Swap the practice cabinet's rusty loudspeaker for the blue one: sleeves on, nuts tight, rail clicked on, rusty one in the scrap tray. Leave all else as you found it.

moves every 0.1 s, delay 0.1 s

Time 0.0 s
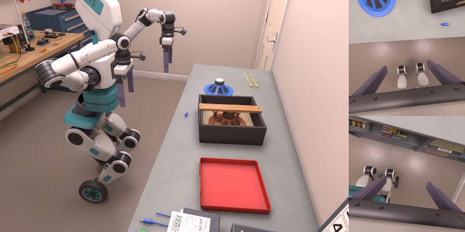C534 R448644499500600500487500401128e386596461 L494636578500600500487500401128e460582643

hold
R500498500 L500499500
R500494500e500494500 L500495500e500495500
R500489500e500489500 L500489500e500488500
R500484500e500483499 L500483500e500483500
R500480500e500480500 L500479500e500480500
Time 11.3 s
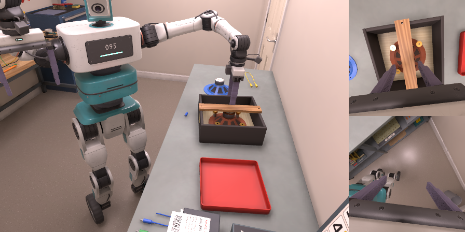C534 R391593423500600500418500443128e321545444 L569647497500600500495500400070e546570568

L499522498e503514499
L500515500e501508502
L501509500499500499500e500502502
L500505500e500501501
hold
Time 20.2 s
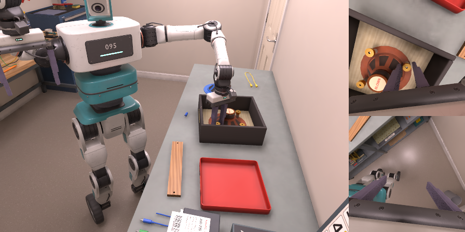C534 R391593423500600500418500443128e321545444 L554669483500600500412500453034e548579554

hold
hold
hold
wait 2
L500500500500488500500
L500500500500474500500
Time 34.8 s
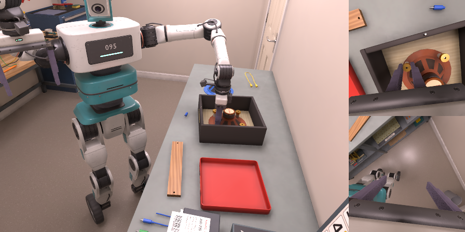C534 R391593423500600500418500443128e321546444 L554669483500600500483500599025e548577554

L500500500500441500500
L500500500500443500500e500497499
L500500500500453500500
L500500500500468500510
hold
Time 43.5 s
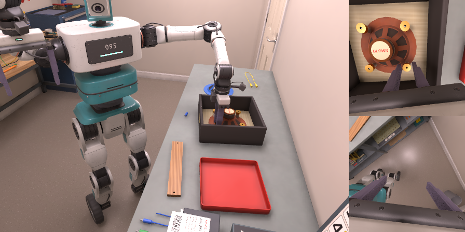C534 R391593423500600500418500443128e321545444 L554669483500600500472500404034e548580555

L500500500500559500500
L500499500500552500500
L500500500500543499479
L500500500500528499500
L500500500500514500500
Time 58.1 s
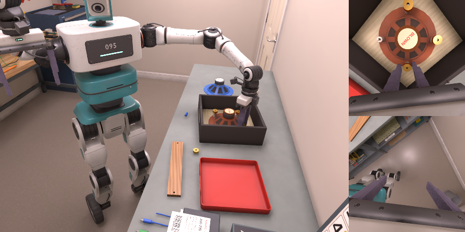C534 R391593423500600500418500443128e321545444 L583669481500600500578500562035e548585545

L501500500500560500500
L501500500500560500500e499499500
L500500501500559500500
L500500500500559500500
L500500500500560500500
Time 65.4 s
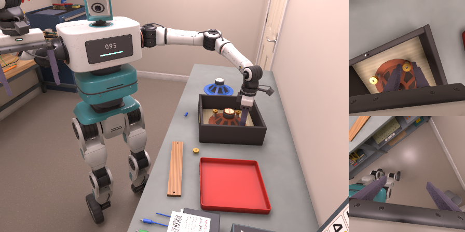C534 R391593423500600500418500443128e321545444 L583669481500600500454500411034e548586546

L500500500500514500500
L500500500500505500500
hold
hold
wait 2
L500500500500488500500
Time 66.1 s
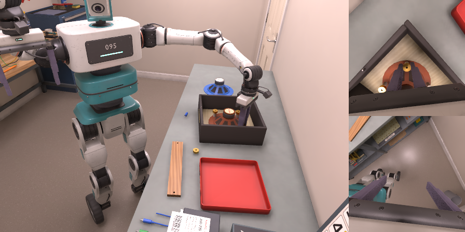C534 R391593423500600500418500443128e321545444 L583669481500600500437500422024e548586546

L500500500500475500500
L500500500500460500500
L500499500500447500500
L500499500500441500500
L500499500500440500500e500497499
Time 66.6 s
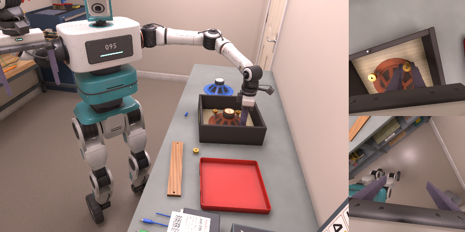C534 R391593423500600500418500443128e321545444 L583669481500600500512500401024e548586546

L500499500500441500500
L500500500500441500500
L500500500500440500500
Re500500501 L500499500499440500500e500496500
L500499500499440500500
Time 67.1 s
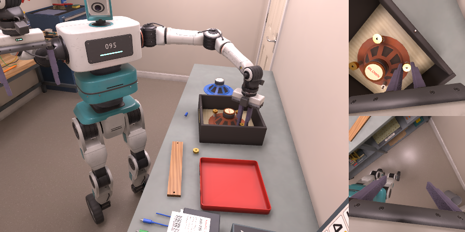C534 R391593423500600500418500443128e321545444 L583669481500600501590500457024e548585545

L500499500500441500500
L500499500500441500500
L500499500500440500500
L500499500500440500500
L500499500500440500500e499496500
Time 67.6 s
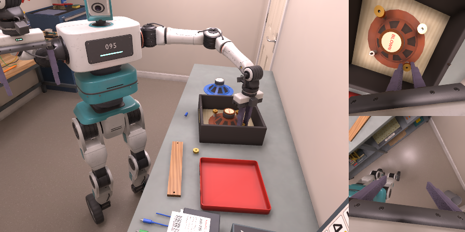C534 R391593423500600500418500443128e321545444 L583669481500600500578500562024e548585545

L500499500500440500500
L500499500500441500500
L500499500500441500500
L500499500500440500500
L500499500500440500500e500496498
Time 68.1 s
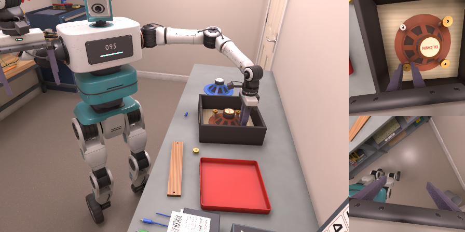C534 R391592423500600500418500443128e321545444 L583669481500600500478500598024e548584545

L500500500500441500500
L500500500500441500500
L500499500500442500500
L500499500500453500500
L500499500500468500510
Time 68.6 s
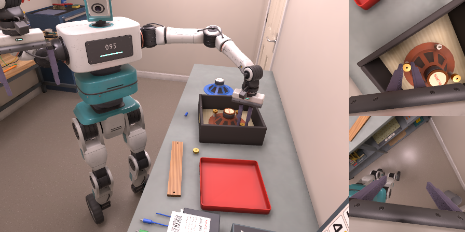C534 R391593423500600500418500443128e321545444 L583669481500600500403500526024e548582545

hold
L500499500500503500500
L500499500500528500500e500497498
L500500500500549500500
L500501500500558500500
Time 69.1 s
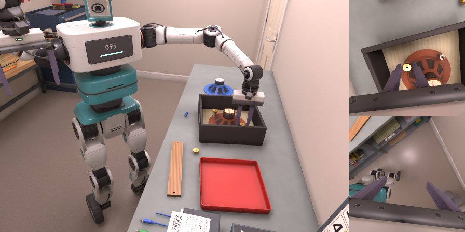C534 R391592423500600500418500443128e321545444 L583668481500600500406500534034e548582545

L500501501500559500500
L500500500500560500500
L499500500500560500500
L500500500500560500500
L500500500500559500500
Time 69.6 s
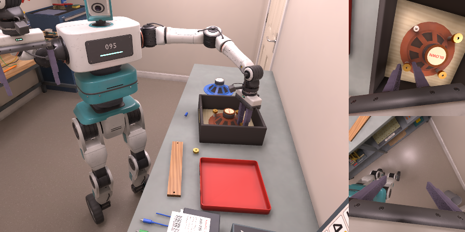C534 R391593423500600500418500443128e321545444 L583669481499600500490500599034e548584545

L500500500500559500500e499498501
L500501500500560500500
L500500499499560500500
L500500500500559500500
L500500501500559500500
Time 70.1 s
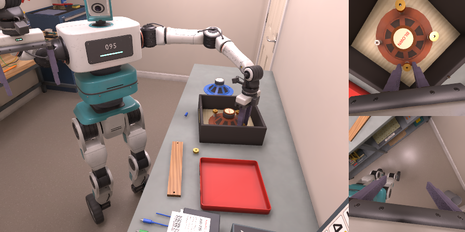C534 R391593423500600500418500443128e321545444 L583669481500600500585500553034e548584545

L500500500500560500500
L500500500500560500500
L500500500500559500500
L500500500500559500500e499500500
L500500501500560500500
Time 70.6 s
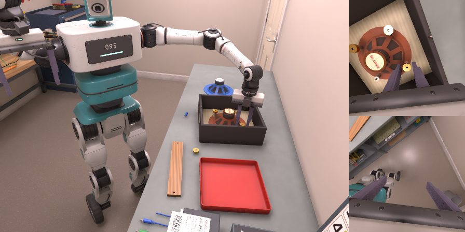C534 R391593423500600500418500443128e321545444 L583669481500600500578500438034e548585546

L500500500500560500500
L500500500500559500500
L500500500500559500500
L500500500500558500500e501499500
L500500500500552500500
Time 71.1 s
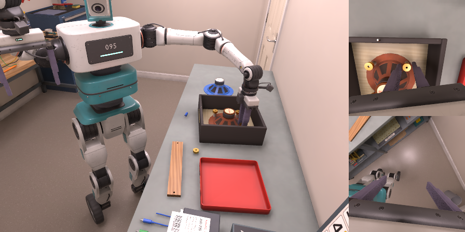C534 R391592423500600500418500443128e321545444 L583669481500600500489500401034e548586546

L500500500500543500479
L500500500500528500500
L500500500500514499500
hold
L500500500500501500500
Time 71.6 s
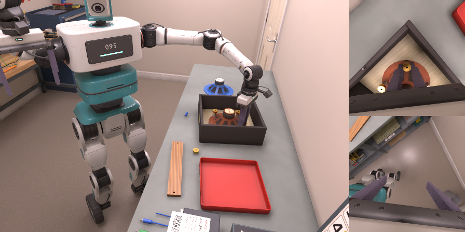C534 R391593423500600500418500443128e321545444 L583669481500600500437500422024e548586547

hold
hold
hold
hold
L500500500500488500500
L500500500500475500500
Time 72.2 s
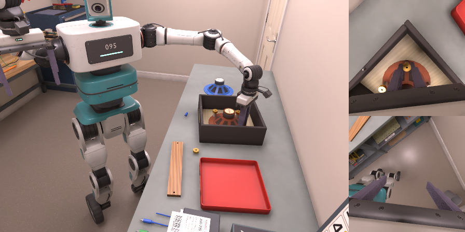C534 R391593423500600500418500443128e321545444 L583669481500600500443500418024e548586547

L500500500500460500500
L500500500500447500500
Re501500500 L500500500500441500500e500496497
L500500500500441500500
L500500500500441500500
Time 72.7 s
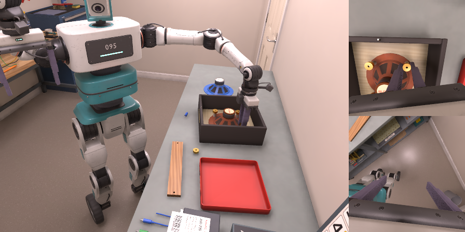C534 R391593423500600500418500443128e321545444 L583669481501600500533500406024e548585546

L500500500500440501500
L500500500500440500500
L500500500500440500500
L500500500500440500500e499496499
L500500501500441500500
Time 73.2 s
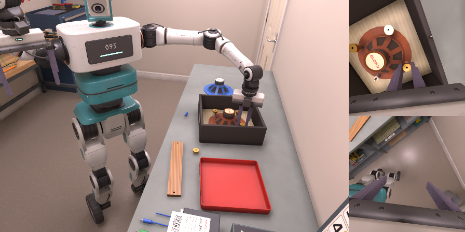C534 R391592423500600500418500443128e321545444 L583669481500600501599500489024e548585545

L500500501499441500500
L500500500500440500500
L500500500500440500500
L499500500500440500500e499495500
L499500500500441500500
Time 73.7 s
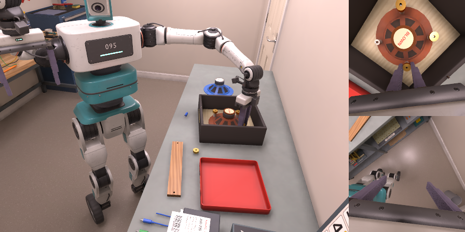C534 R391593423500600500418500443128e321545444 L583669481500600500553500585024e548584545

L499500500500441500500
L499500500500440500500
L499500500500440500500
L499500500499441500500
L499500500499441500500
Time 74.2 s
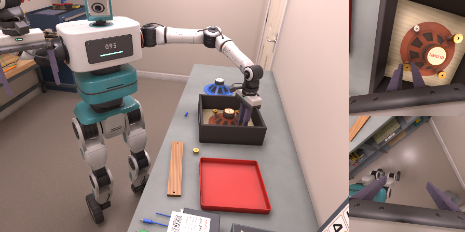C534 R391593423500600500418500443128e321545444 L583669481500600500447500585024e548583545

L499500500500440500500e499495500
L499500499500442500500
L500500499500454500500
L500500499500468500510
hold
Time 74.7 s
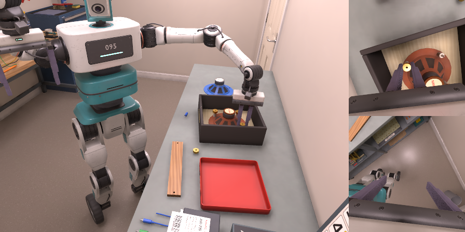C534 R391592423500600500418500443128e321545444 L583669481500600500400500509024e548582545

L500500499500504500500
L500500499500528500500
L500500500500549500500
L500500501500558500500
L500500501500559500500e500500501
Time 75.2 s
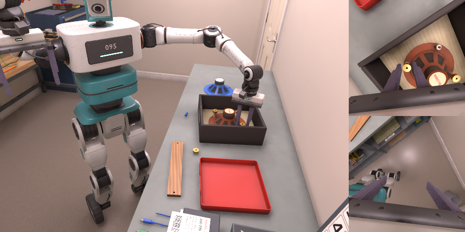C534 R391593423500600500418500443128e321545444 L583668481500600500422500563034e548583545

L500500501500559500500
L500500499500560500500
L500500500500560500500
L500500500500560500500
L500500500500559500500
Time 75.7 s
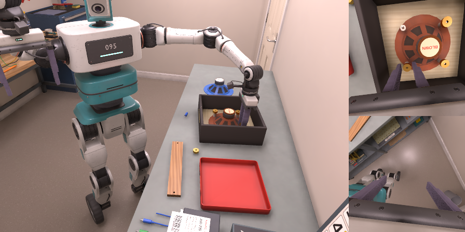C534 R391593423500600500418500443128e321545444 L583668481500600500534500594034e548584545

L500500500499559500500e500499502
L501500501500560500500
L501500500500560500500
L500500499500559500500
L500500500500559500500
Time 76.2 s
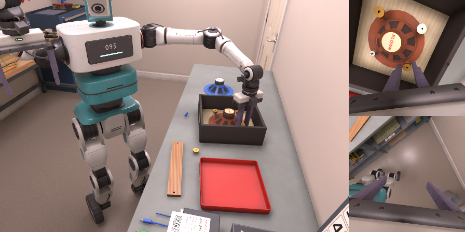C534 R391593423500600500418500443128e321545444 L583668481500600500598500522034e548585545

L500500500500560500500
L500500501500560500500
L500500500500559500500e500500500
L500500500500559500500
L500500500500560500500
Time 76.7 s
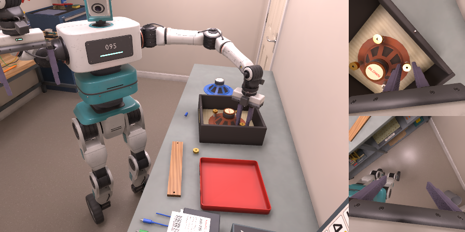C534 R391593423500600500418500443128e321545444 L583668481500600500553500415034e548585546

L500501501500560500500
L500500500500559500500
L500500500500558500500e501499499
L500500500500552500500
L500500499500543500479
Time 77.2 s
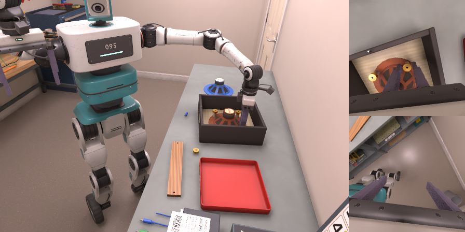C534 R391592423500600500418500443128e321545444 L583668481500600500461500408034e548586546

L500500500500528500500
L500500500500514499500
hold
L500500500500501500500
hold
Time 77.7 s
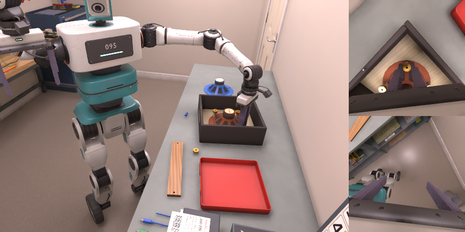C534 R391593423500600500418500443128e321545444 L583668481500600500437500422024e548586547

hold
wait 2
L500500500500488500500
L500500500500474500500
L500500500500459500500
L500500500500448500500
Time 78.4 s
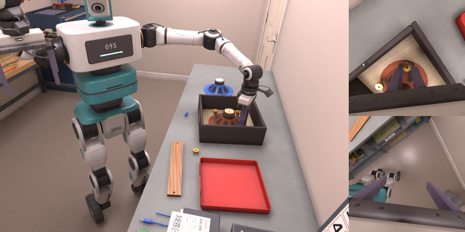C534 R391593423500600500418500443128e321545444 L583668481500600500460500408024e548586547

Re501500500 L500500500500442500500e500496498
L500500500500440501500
L500500500500440501500
L500500500500441500500
L500500500500441500500
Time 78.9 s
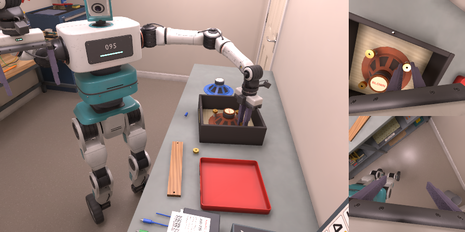C534 R391593423500600500418500443128e321545444 L583668481500600500563500422024e548585546

L500500500500440500500
L500500500500440500500e499496499
L500500500500440500500
L500500500500441500500
L500500500500441500500
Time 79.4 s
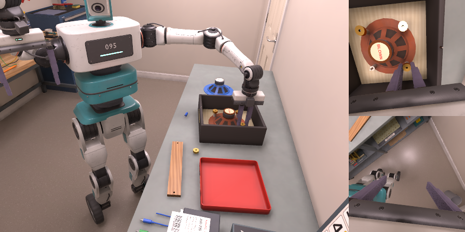C534 R391593423500600500418500443128e321545444 L583668481500600500597500523024e548584545

L500500500500440500500
L500500500500440500500e499496500
L500500500500440500500
L500500500500441500500
L500500500500441500500
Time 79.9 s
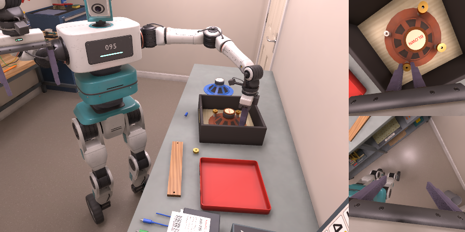C534 R391593423500600500418500443128e321545444 L583668481500600500522500598024e548583545

L500500500500440500500
L500499500500440500500
L500499500500440500500e500496499
L500499500500441500500
L500498500500443500500
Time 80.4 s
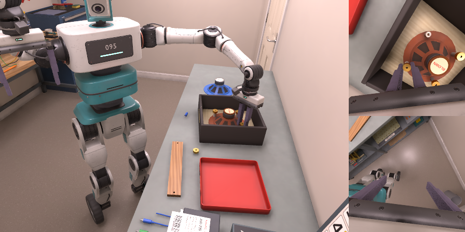C534 R391592423500600500418500443128e321545444 L583668481500600500415500553024e548582545

L500499500500454500500
L500499500500467500500
L499499500500483500500
L499499499500494500500
hold
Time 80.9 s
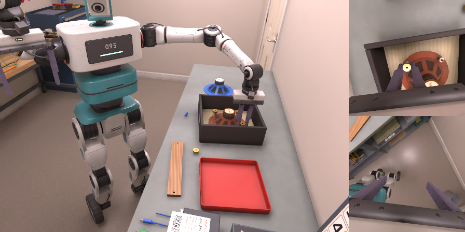C534 R391593423500600500418500443128e321545444 L583667481500600500400500504024e548582545

L500500500
L500498500
L500486500
L499472500500503500500
L491460499500515500500e499481507
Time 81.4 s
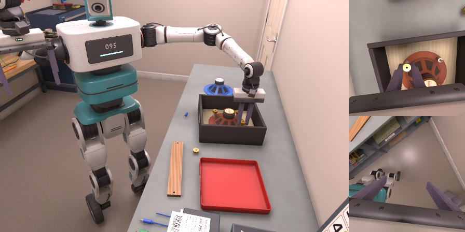C534 R391593423500600500418500443128e321545444 L582659481500600500400500508024e548579546

L481456499500529500500e499479510
L469467498500541500500e499484512
L461484496501549500500
L457496496501552500500
L456499495500553501500
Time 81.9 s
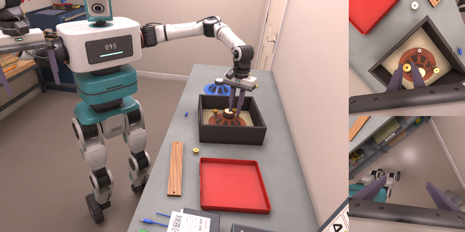C534 R391593423500600500418500443128e321545444 L566648479501600500433501574024e547572552

L456500495500553501500
L456500496500553501500
L456500496500553501500e499496495
L456500495500553500500e499496493
L456500495500552500500e499498490
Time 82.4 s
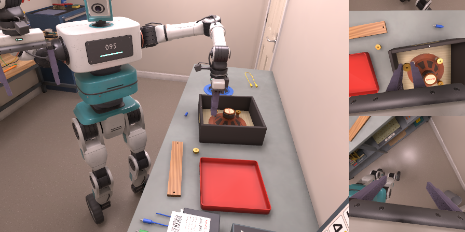C534 R391592423500600500418500443128e321545444 L542647476500600500527500596024e547572551

L456501496500552500500
L456503496501553501500
L458507496501553501500
L465518496500553501500e498505483
L473530497500552501500e499510485
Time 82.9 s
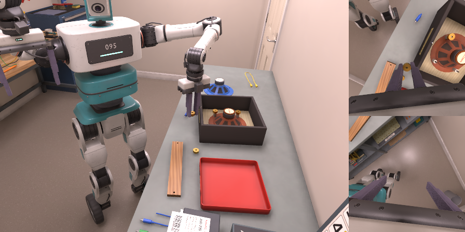C534 R391593423500600500418500443128e321545444 L519652474500600501596500529024e546573543

L485542499500549500500e500517487
L495549499499544500500e501520492
L499546500499528501500
L500538500500511500500
L500525500500503500500
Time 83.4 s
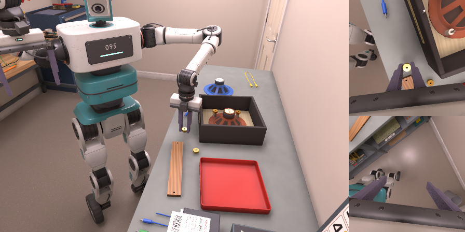C534 R391592423500600500418500443128e321545444 L515675474500600501594500467024e546582537

L500514500
L501506500
L501502500500499500510
L500500500
hold
